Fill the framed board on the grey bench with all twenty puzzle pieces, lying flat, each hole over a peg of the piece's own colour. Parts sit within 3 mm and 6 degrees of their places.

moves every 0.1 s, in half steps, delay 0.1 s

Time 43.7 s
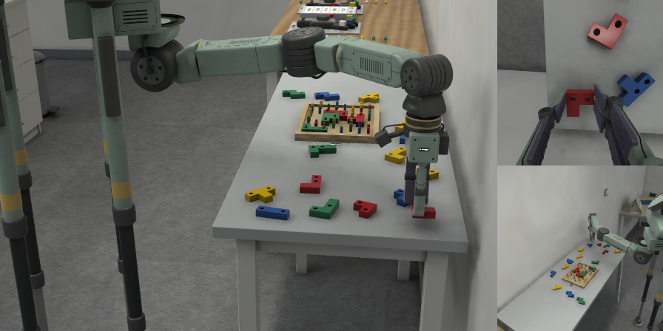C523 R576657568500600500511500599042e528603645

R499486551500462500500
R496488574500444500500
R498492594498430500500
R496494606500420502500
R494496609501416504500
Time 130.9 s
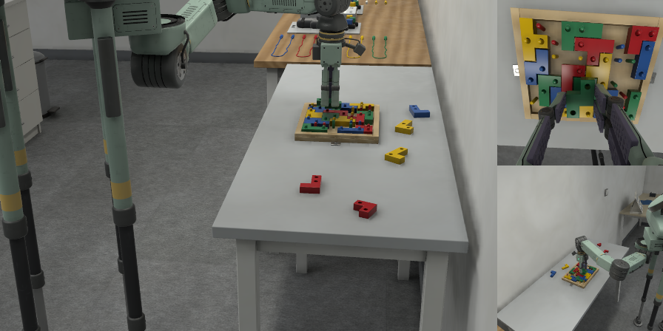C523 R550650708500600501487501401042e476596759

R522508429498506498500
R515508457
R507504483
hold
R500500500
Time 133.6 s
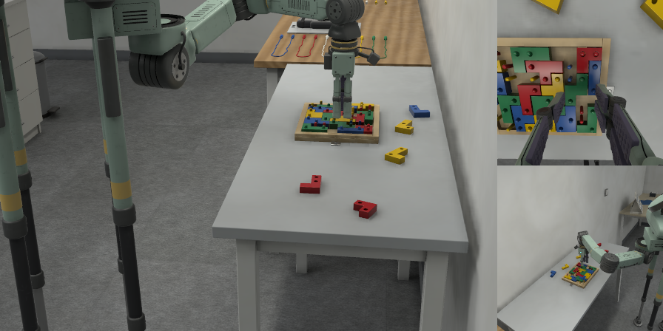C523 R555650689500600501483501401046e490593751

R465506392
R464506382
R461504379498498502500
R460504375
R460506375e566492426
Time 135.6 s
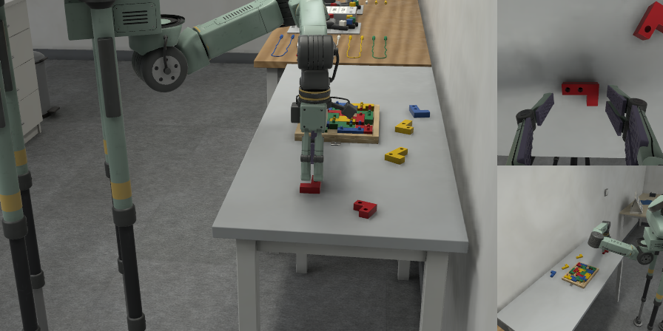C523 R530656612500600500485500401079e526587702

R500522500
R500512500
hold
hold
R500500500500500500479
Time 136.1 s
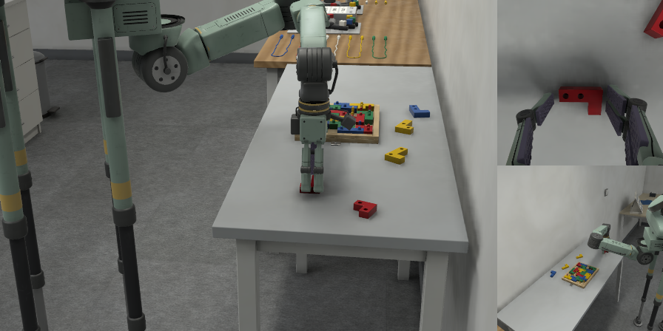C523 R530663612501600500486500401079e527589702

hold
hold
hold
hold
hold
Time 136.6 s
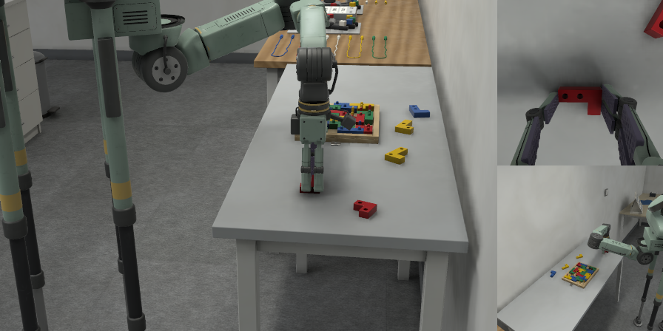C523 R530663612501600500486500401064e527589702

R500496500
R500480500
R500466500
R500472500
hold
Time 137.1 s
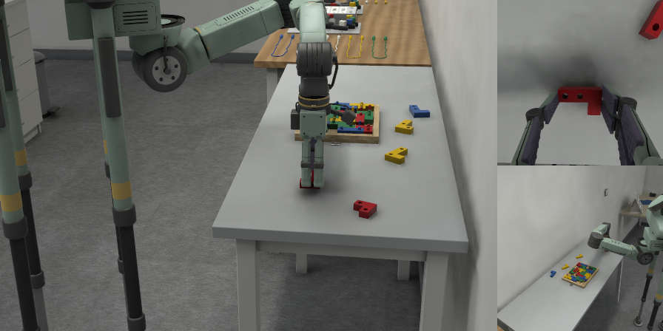C523 R530660612501600500486500401064e526587702

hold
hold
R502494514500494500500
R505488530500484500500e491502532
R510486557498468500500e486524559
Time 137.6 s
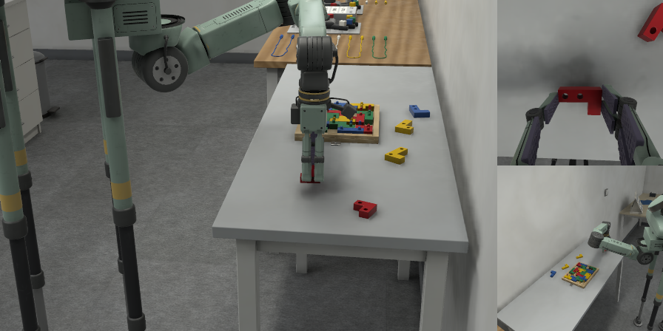C523 R531657614501600500489500401064e525586703

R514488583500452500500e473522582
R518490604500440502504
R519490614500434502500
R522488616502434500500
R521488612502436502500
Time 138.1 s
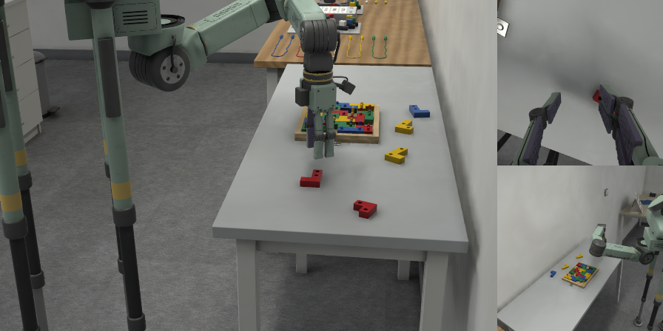C523 R534654635500600499532499405059e516588725

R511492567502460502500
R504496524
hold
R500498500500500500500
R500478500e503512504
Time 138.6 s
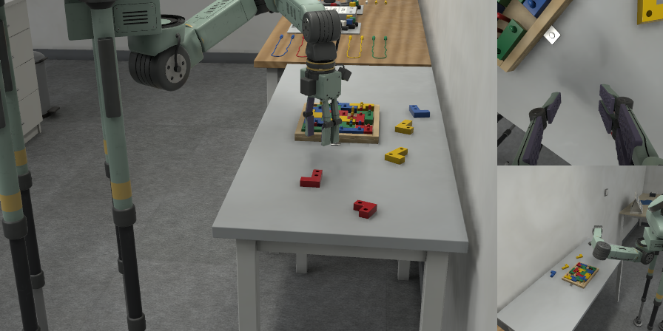C523 R537652650500600500559500419059e506585735

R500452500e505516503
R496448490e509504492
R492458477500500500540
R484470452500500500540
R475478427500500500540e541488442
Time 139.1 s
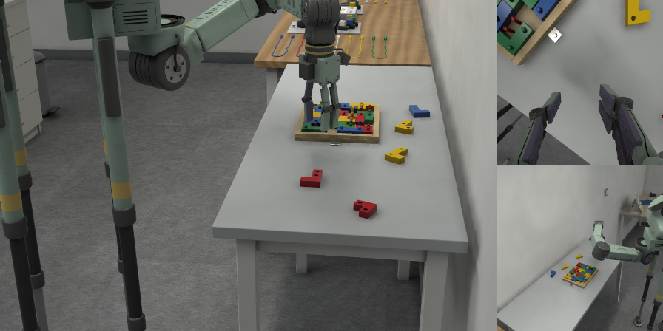C523 R536643649500600499559499419059e507586734

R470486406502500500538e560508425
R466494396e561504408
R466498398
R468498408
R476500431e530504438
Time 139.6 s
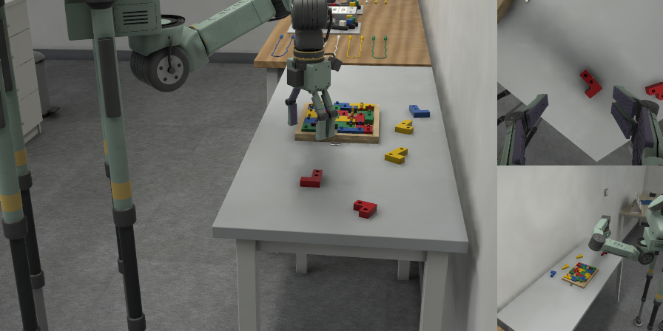C523 R528639622500600501559500419098e520584714

R487500458e528528461
R494500479e519530481
Re507514495
hold
hold
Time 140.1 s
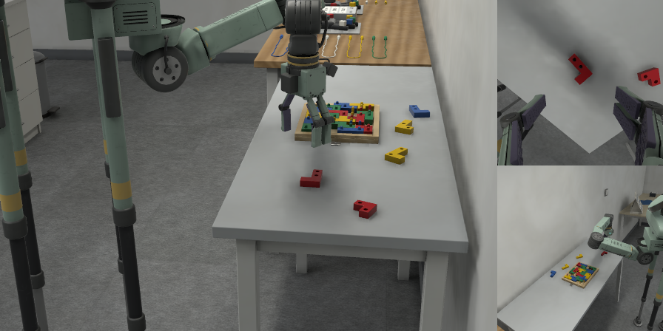C523 R525639614500600500559500419100e525587704

R503508504500512502479
R507518507500528502500
R514532512498550500500
R519544517498572500500
R524552520500584500500
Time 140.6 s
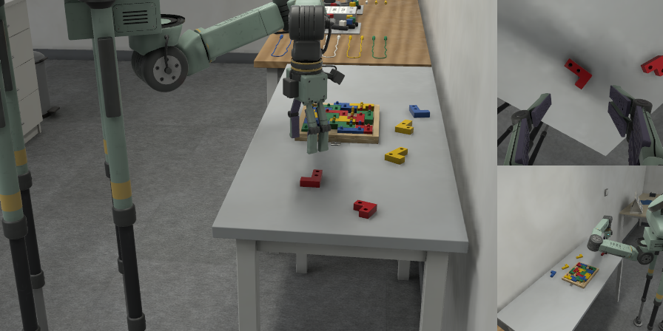C523 R526642615500600500542500409086e526591705

R523550518500580500500
R516538513500560500500
R510522509500538498500
R505510505500518498500
hold
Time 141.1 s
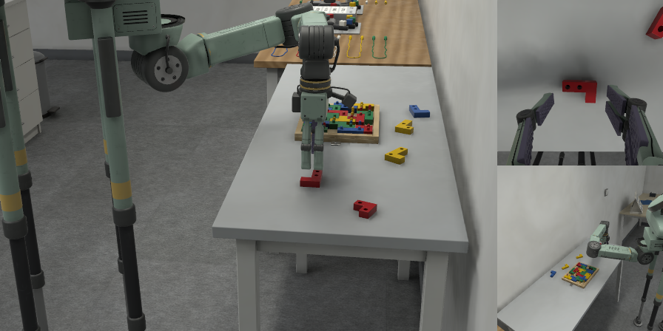C523 R531654620500600500482500402079e528602709

R500500500
hold
R500502500
R498518500
R498534500
R498538498e504526499
R500532498
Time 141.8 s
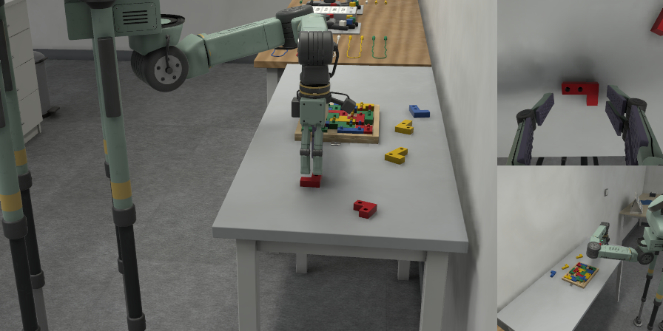C523 R531657620500600500481500402079e528604710

R500522500
R500512500
R500504500
hold
R500500500500500500480
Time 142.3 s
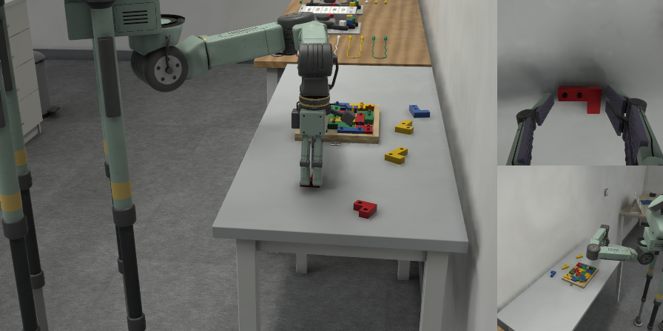C523 R531663620500600500481500402079e528607710

hold
hold
hold
hold
hold
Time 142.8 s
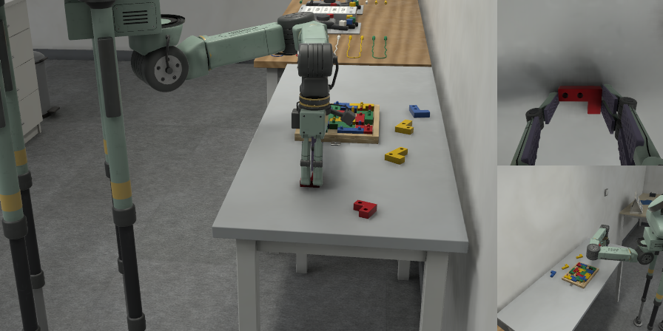C523 R531663620500600500481500402064e528607710

R500498500
R500480500500500500494
R500466500
R500472500
hold
hold
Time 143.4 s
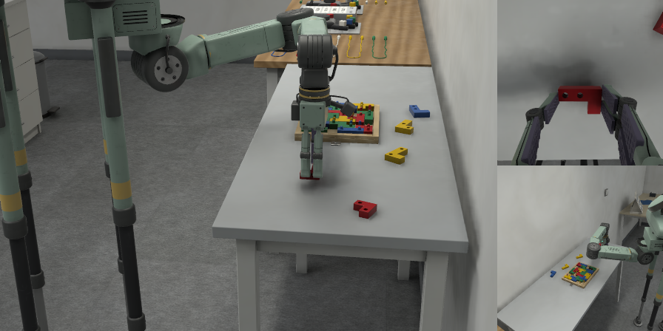C523 R531658620500600500481500402064e528605710

hold
hold
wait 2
R502494514500490500500
R506488534500478500500
R513486563500460500500
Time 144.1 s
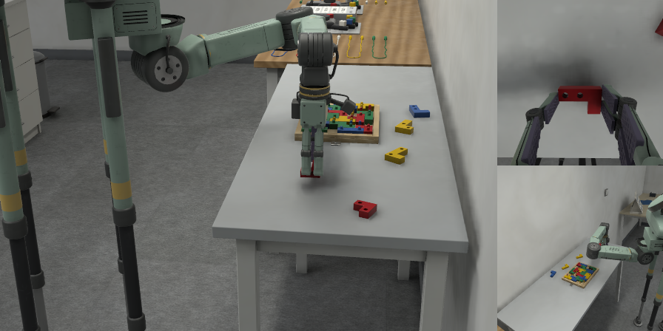C523 R531657622500600500486500401064e527604710

R517486588500442502500
R519486610502428502500
R521484622502420500500e429490597
R523482624502418500500
R524482628500416502500
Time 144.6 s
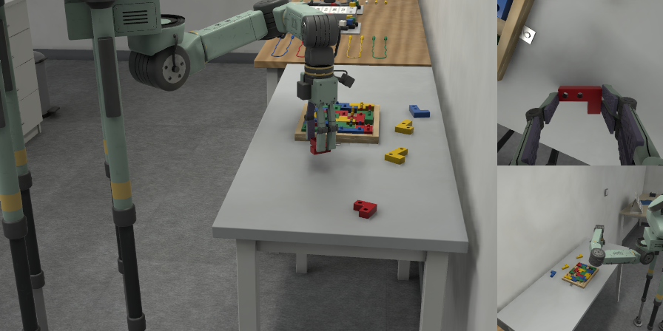C523 R536653648500600500545500410064e514601732

R524486630500416502500
R521494624502420500500
R522502616502424500500e420496554
R519508602502432500500e434504542
R514510573502452500500
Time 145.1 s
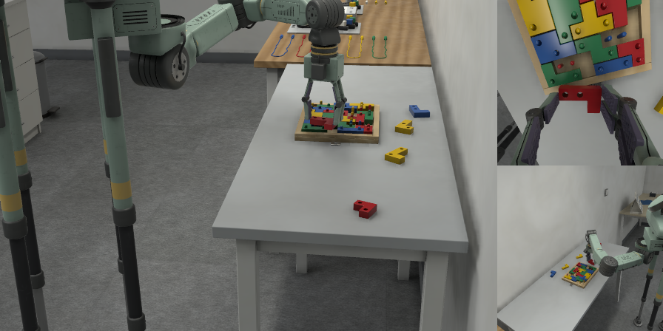C523 R542651681500600499593500464064e491599752

R508508545502470500500
R503504520502486500500
R503502506
hold
hold
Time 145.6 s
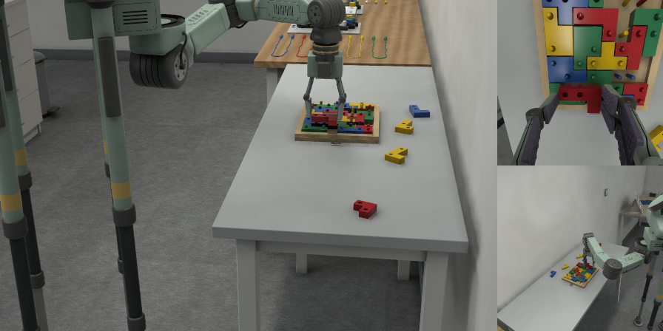C523 R544652689500600500599500483064e484600756

hold
R498500500494500501500
R498502502490500502500
R500504502490500502500
R500506500492500501500
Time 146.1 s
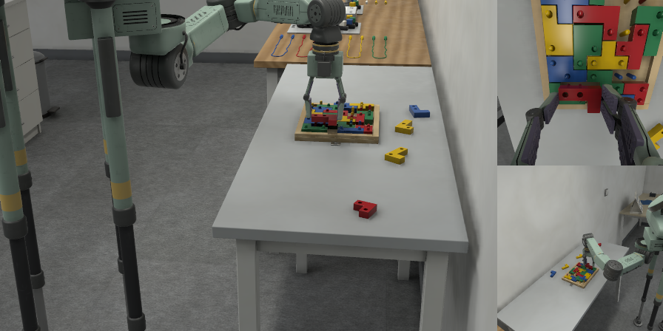C523 R543653689499600496599500483064e483601757

R500506500
R498508500
R498508500
R500510500
R500510500
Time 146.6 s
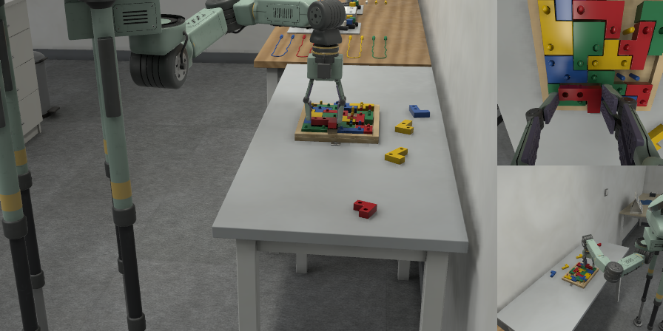C523 R543654689499600493599500483064e482604758

R500508500
R500506500
R500504500498500500510
R500502500498500500504
hold
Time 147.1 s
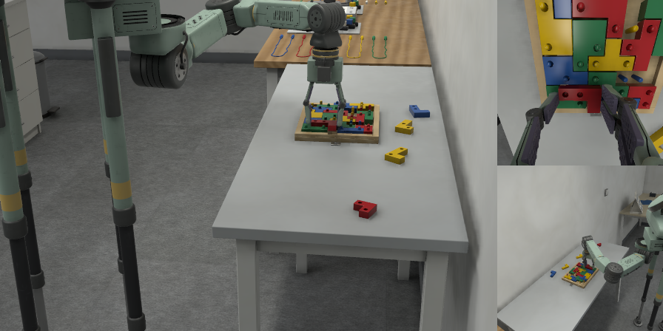C523 R543656689499600493599500483064e482605758

hold
hold
hold
hold
R500480500
R502462498
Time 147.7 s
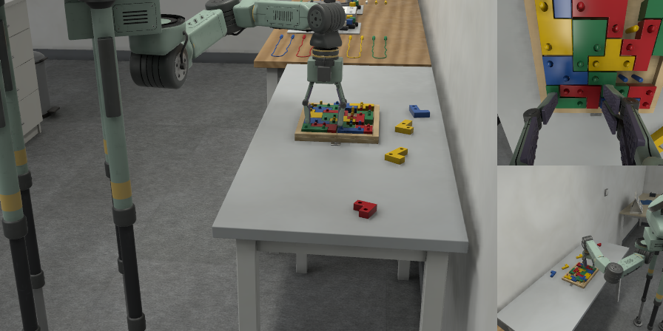C523 R543656689499600492599500483068e481605758

R502468486502502500500
R503488469502504500489
R504498440502508500500
R507498412500510500500e566490460
R508498393502512500500e584488443
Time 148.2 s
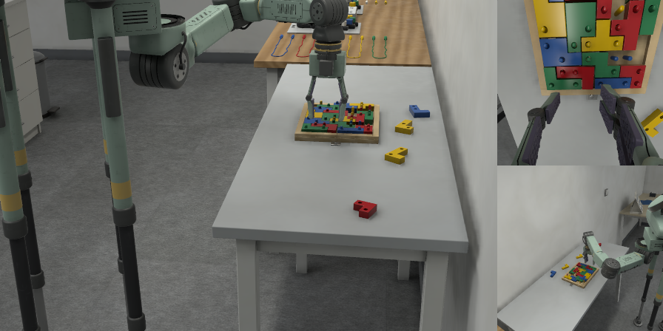C523 R544651680499600494598500479058e487600755

R510500381502512500500e591488430
R511500376502512500500e590488422
R511500374502512500500
R511500374502514498500
R509500377500514498500
